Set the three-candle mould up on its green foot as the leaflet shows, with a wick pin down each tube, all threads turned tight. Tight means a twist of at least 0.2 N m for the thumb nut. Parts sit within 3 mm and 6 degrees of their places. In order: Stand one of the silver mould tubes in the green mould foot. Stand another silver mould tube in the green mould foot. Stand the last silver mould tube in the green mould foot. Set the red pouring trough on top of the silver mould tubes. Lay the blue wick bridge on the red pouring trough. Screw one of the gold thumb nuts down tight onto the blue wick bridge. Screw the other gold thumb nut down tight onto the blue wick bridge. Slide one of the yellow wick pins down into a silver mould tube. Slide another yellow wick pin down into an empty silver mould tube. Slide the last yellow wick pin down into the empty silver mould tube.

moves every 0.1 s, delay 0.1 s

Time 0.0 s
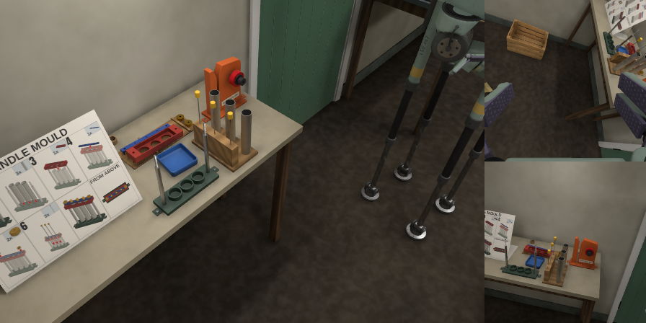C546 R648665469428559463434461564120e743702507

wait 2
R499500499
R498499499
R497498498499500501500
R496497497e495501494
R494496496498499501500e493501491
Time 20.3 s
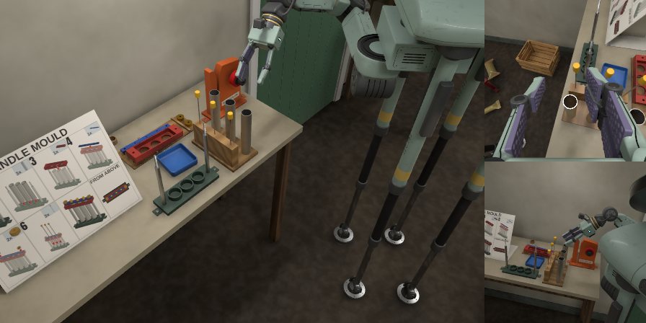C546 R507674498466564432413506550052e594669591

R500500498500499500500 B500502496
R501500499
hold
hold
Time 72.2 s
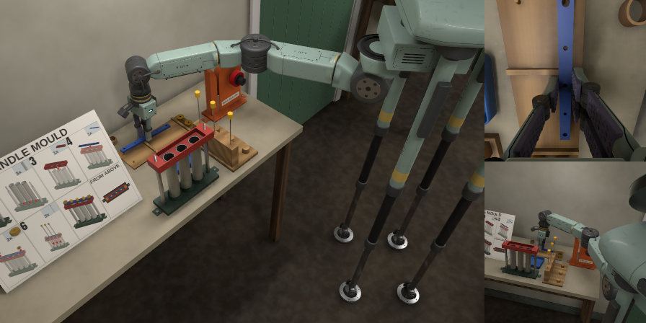C546 R419741509495600494427500568016e510678533

hold
hold
R500490500
R501480499
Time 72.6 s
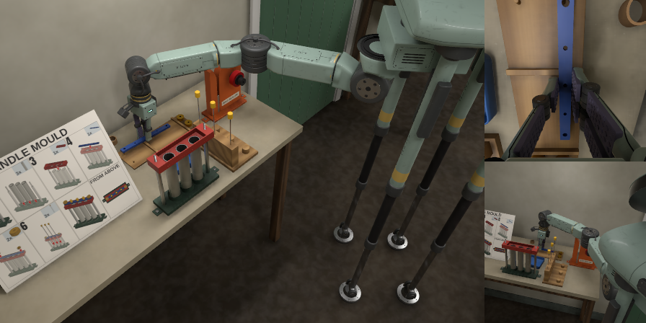C546 R419741509495600494427500568016e510678533

R505468493
R510462485
R517463476501500499500
R522467469
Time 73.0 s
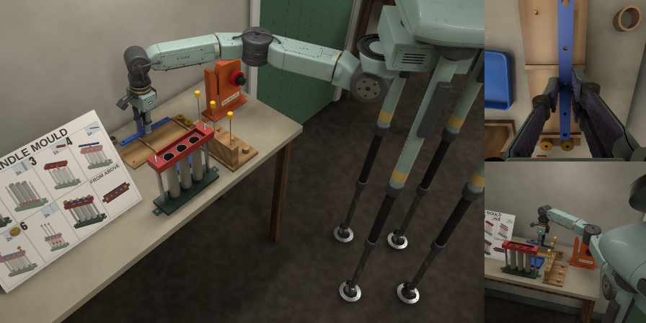C546 R421729506495600494427500568016e511672535

R525470465501500498500
R526471464
R524469466501501498500
R522466468
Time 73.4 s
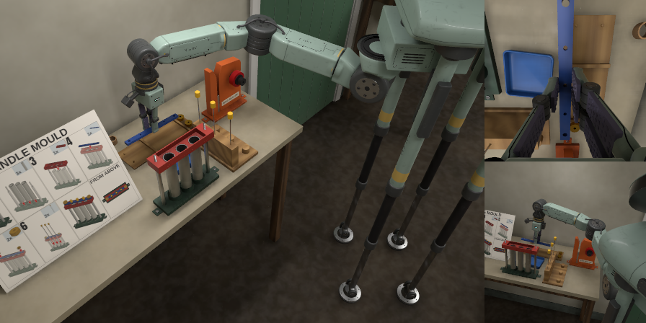C546 R431716492496600496427499568016e513663537

R521462469500500498500
R521461470501500498500
R523463468
R524467466501500499500
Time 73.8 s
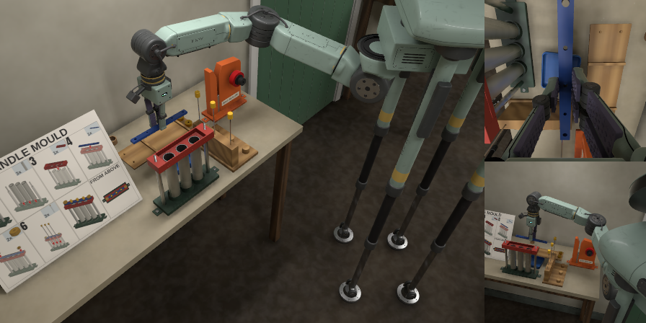C546 R441700479498600498427500569016e514655533

R525472464501500499500
R526477463501500498500
R524486466
R521493471
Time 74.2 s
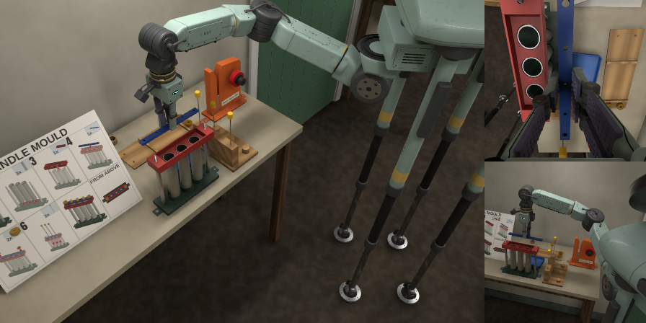C546 R452688464499600499427500569016e514647527

R514502481
R506508491
R502508497
hold
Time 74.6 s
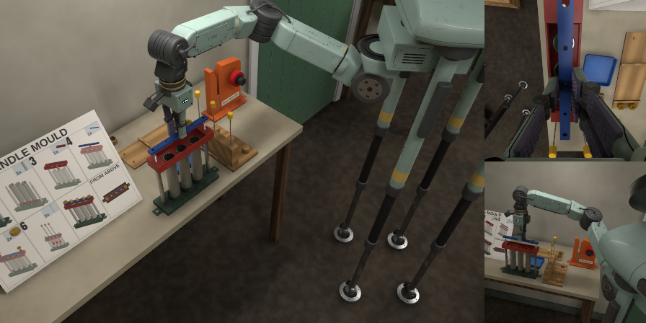C546 R458688455500600500427500569016e513647524

R500500500
hold
hold
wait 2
R500501500501500500500
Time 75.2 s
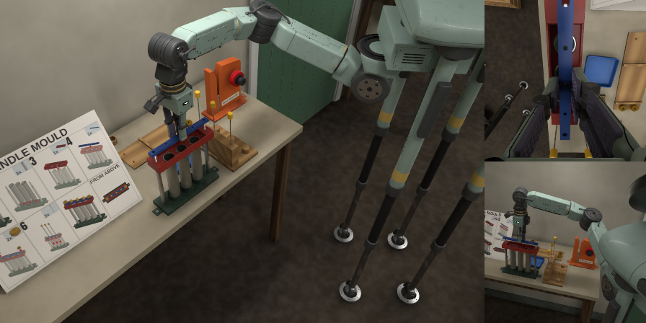C546 R458689455500600499427500569016e513647524

R500503501
R500505500
R500505500
R500505500
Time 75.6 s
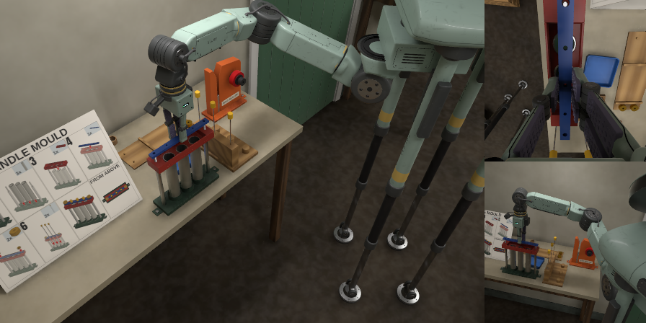C546 R458690455500600500427500569016e513647524

R500505500
R500506500
R500506500
R500506500
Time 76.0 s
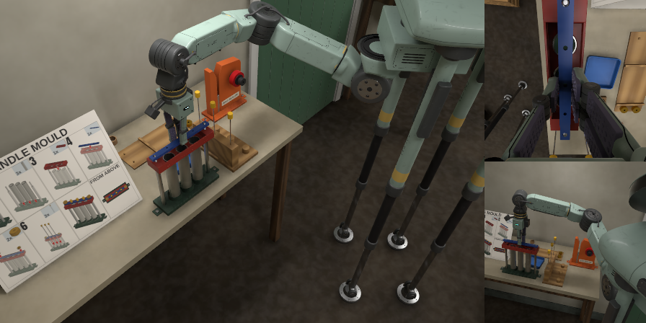C546 R458693455500600500427500569016e513648525

R500505500
R500505500
hold
R500501500
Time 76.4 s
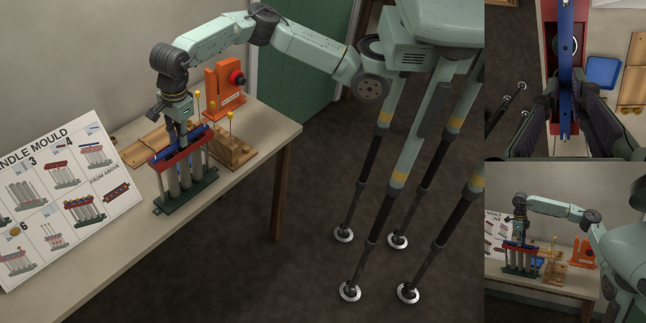C546 R458695455500600500427500569016e512649525

hold
hold
R500501500500500500510
hold
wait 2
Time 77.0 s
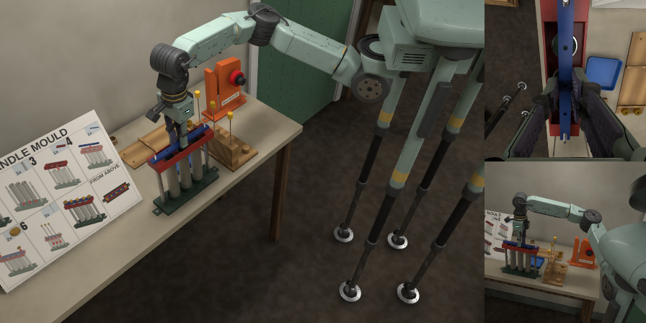C546 R458695455500600500427500569023e512650525

hold
hold
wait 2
R500489500500500500512
R500476501500500501500
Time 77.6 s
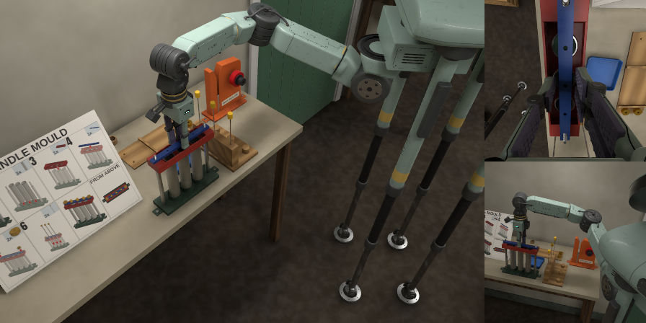C546 R458694455500600500427500569027e513649525

R500463503500498504500
R499454506500495508500
R498453510500492512500
R498456515500490515500e516482520
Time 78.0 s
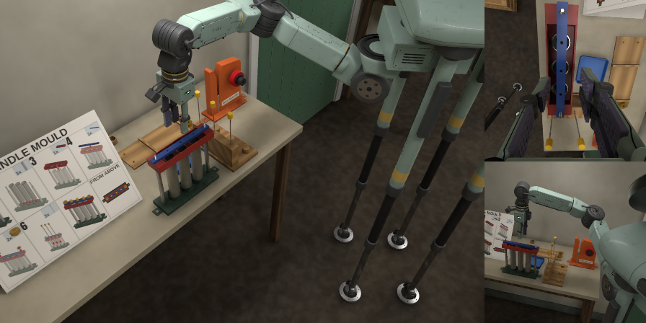C546 R458678456491600500424494565038e515643525

R498465520501488515500
R497472524502487514500
R497480528504486513500e512503529
R497484532504486513500e511511532
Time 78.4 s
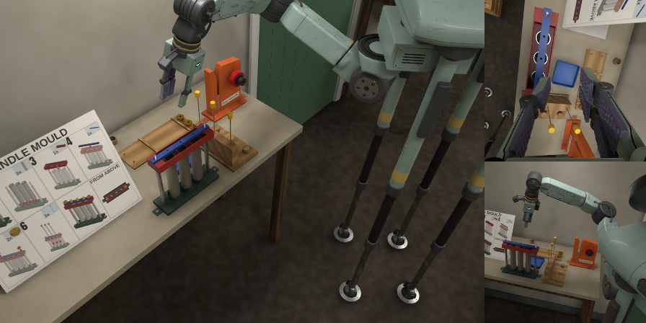C546 R457664465470595498417475550038e522636535

R496490534505487513500e515511534
R496494534505487513500
R497498535506487513500
R497501536507487513500
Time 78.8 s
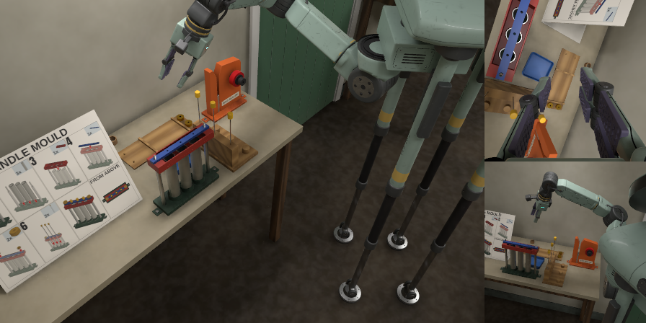C546 R455660480452588497416456531038e529640550

R497503535507488513500
R497504536508488512500
R497507539509487510500
R497509542510486508500
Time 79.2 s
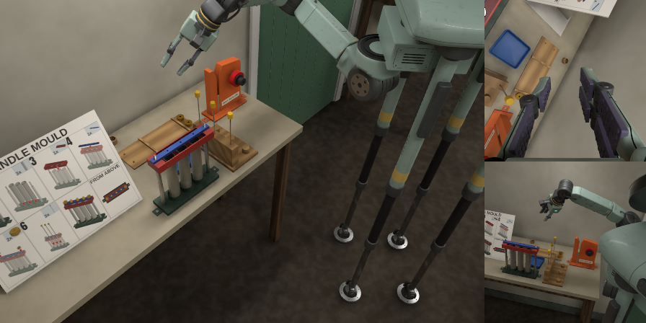C546 R454661495437578496422438509038e539646565

R497510544512486505500
R497513544513486502500
R497519540513486498500e520510515
R498525535512486494500e515508511
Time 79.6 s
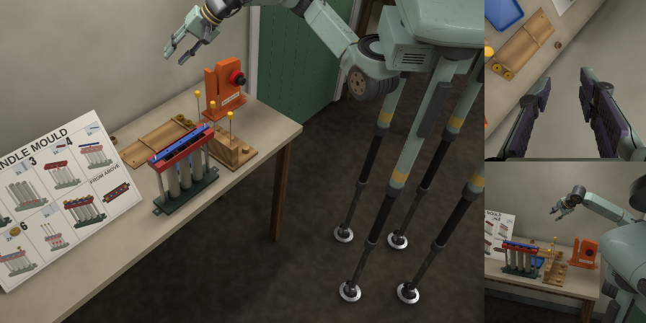C546 R452666514434575495427434482038e550654576

R499530526511487491500
R500533517510488489500
R500536511509488488500
R500535508509488487500
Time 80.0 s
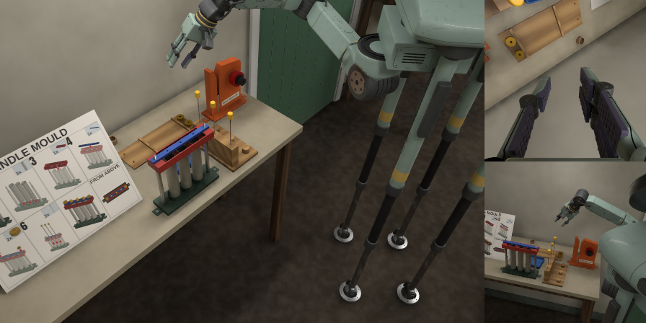C546 R452680524445584496425449458038e553658579

R501535506508488487500
R501536505507487487500
R501536504507487488500
R501536503506486487500
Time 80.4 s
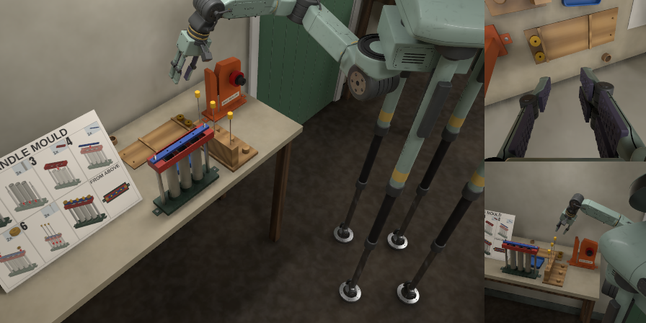C546 R452697527465594497428471437038e547661576

R501536502505486487500
R501537503505487487500
R501540503504488486500
R501543502503489485500
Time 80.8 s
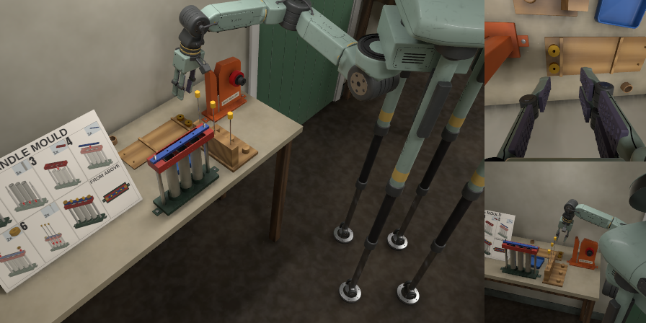C546 R453711528482598499436487424038e542664573

R501545501502491487500
R501545500501494490500
R501537500501497494500
R501527500
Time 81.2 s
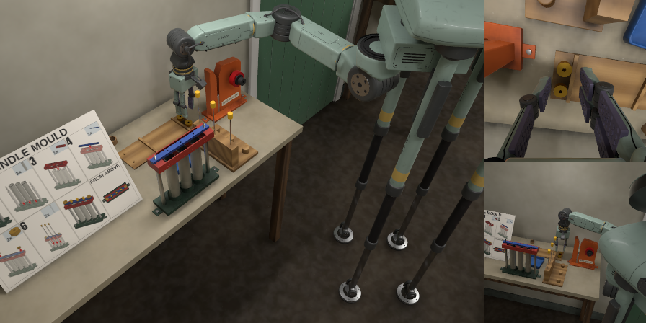C546 R453730528499600500445500417038e535671568

R500513500
hold
hold
hold
R501508500
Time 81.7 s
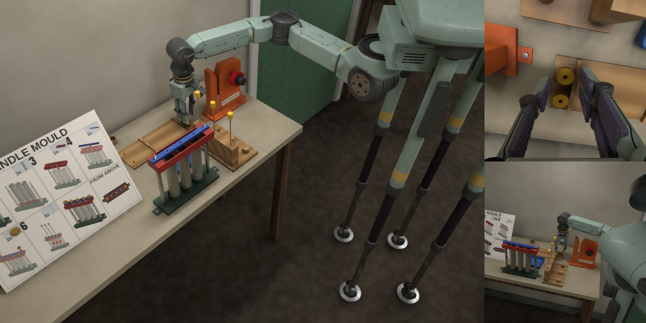C546 R453735528500600500445500417038e534675568

R501515500
R501517500
R500512500
R500506500
